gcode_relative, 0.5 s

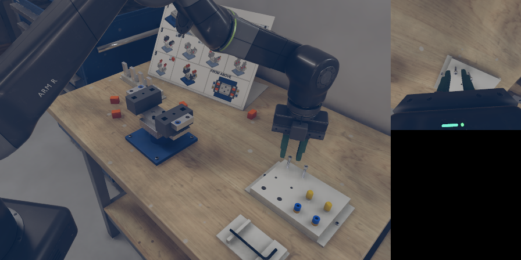R 409 -572 874, 0 0 -100, -13 -99 0, 26. Base. Camera -166 -437 1386, 77 13 -63, 16 -99 -1

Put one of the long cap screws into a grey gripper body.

G91 G1 X0.4 Y-0.1 Z-4.5 A0.0 B0.0 C0.0 S0.0
